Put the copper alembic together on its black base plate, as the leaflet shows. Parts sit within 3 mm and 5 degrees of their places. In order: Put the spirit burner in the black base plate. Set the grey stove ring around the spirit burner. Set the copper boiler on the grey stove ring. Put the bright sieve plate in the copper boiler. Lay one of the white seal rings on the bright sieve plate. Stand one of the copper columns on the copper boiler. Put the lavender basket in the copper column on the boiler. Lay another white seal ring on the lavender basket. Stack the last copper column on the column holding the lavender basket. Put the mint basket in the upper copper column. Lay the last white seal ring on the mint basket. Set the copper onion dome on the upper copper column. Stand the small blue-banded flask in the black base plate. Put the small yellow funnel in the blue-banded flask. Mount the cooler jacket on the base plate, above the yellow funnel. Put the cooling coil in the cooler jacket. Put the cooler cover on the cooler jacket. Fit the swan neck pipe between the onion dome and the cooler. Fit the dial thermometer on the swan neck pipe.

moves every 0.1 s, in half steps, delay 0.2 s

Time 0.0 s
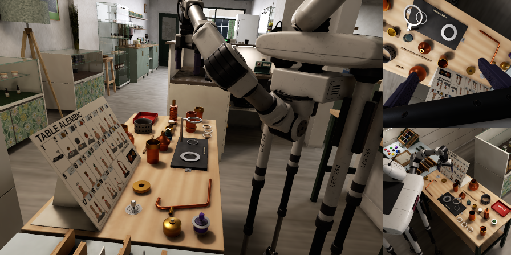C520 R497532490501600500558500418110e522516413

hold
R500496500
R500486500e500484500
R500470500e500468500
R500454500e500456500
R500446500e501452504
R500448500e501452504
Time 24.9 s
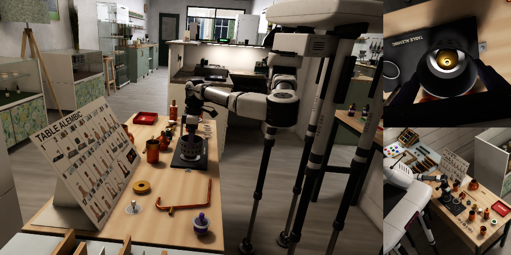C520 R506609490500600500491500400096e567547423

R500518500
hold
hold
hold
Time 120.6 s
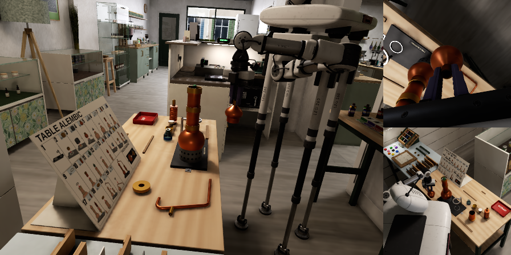C520 R545557485500600500574499432018e635507477

R468390504500512500500
R448396506500520500500
R424416508500530500500
R410434509500536500500
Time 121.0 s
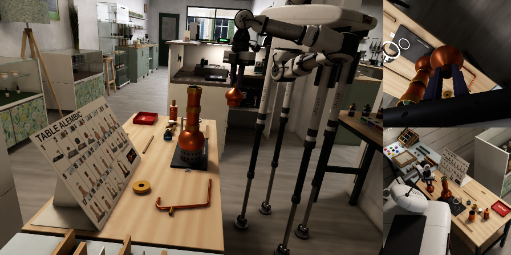C520 R539535486500600500568500427018e627499479

R401452510500540500500
R398464510500540500500
R401472510500540500500
R407478508498538501500
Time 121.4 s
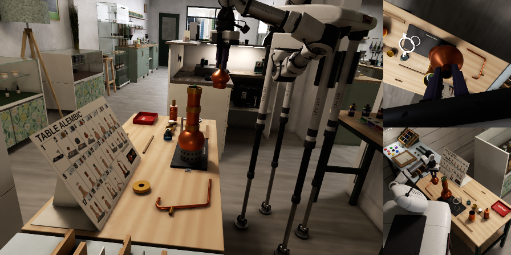C520 R523525488501600500549500413018e606495481

R430496506498528501500
R455514503498518501500
R480516500
hold
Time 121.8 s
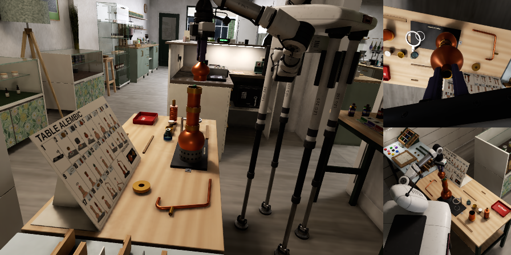C520 R507522490501600500528500404018e591496484

hold
hold
hold
R498506501
R498512504
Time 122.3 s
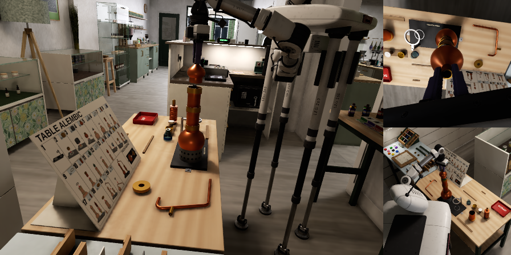C520 R505524490500600500526499403018e590496484

R498518504
R498520501
R500522500
R500522500
